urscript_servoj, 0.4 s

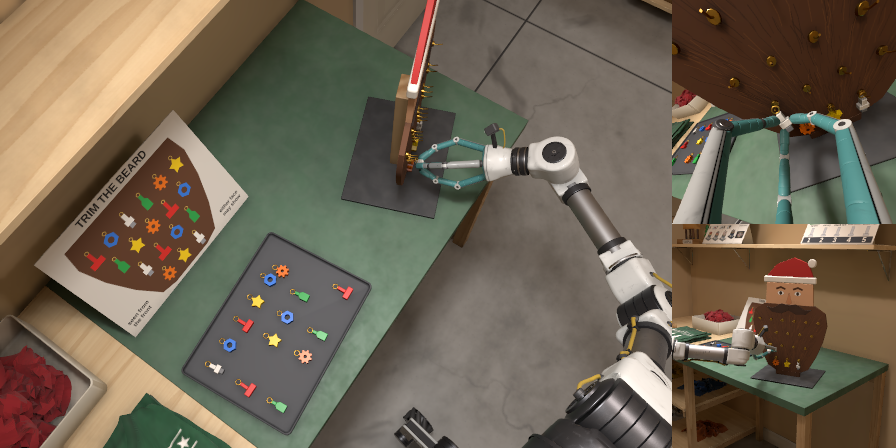R joints 0 48 8 68 -65 58 -118, 595 -464 131, 73 55 -41, 4 -63 -77, 15, tips 0 -12 199, 15 8 199, -10 7 199. Torso joints 500. Base. Camera 195 87 1415, 31 -23 -93, -66 -75 -3
servoj([-0.0075, 0.8296, 0.1436, 1.1930, -1.1416, 1.0046, -2.0517])
rq_move(233)
set_thumb([0.000, -0.012, 0.199])
set_index([0.015, 0.008, 0.199])
set_middle([-0.010, 0.007, 0.199])
set_torso([0.500])
set_base([0.000, 0.000, 0.0000])

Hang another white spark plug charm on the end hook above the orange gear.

servoj([0.0208, 0.8198, 0.1188, 1.1817, -1.1538, 0.9939, -2.0491])
rq_move(255)
set_thumb([0.000, -0.009, 0.197])
set_index([0.005, 0.001, 0.195])
set_middle([-0.006, 0.007, 0.198])
